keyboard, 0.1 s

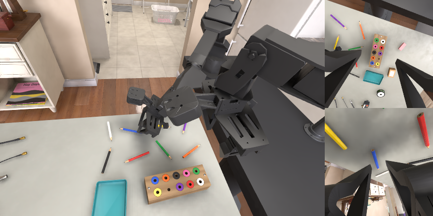R -34 471 342, -53 84 3, -7 -1 -100, 28. L 140 282 185, 7 100 0, 20 -1 -98, 66. Camera 1315, 7 73 68, 99 -10 0

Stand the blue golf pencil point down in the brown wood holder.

R> a5 f7 w3 e2 l1
